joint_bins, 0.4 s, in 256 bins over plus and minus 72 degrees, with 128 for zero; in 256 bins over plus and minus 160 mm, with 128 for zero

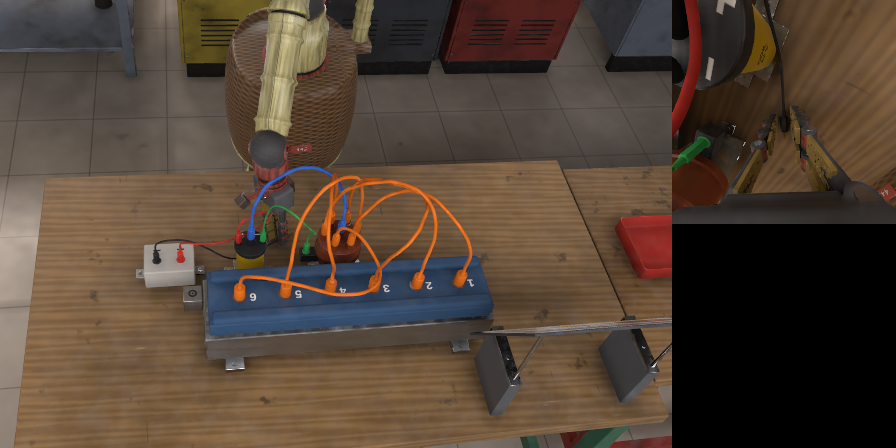R joints 17 -15 96 50 10 47 -140, 538 -118 846, 7 11 -99, -90 -43 -11, 20. Torso joints 222. Base. Camera 1589 -351 2262, -59 21 -78, 20 97 11

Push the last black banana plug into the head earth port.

128 129 128 128 128 128 128 39 128 128 128 128
